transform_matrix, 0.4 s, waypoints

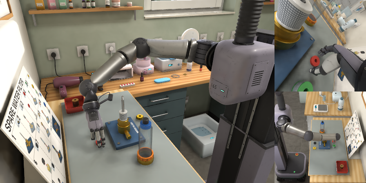R 568 -104 32, -1 1 -100, 7 100 1, 54, tips 13 6 104, 20 72 106, 5 72 105, -9 34 55. Base. Camera 652 501 533, -33 -83 -45, -93 37 -1
matrix: -0.998 0.067 -0.006 0.568 0.067 0.998 0.009 -0.104 0.006 0.008 -1.000 0.032; gripper: 0.054; thumb: 0.013 0.006 0.104; index: 0.020 0.072 0.106; middle: 0.005 0.072 0.105; ring: -0.009 0.034 0.055
base: 0.000 0.000 0.000

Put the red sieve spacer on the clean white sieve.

matrix: -0.998 0.068 -0.003 0.568 0.068 0.998 0.008 -0.105 0.004 0.008 -1.000 0.024; thumb: 0.012 0.006 0.104; index: 0.020 0.072 0.105; middle: 0.005 0.072 0.106
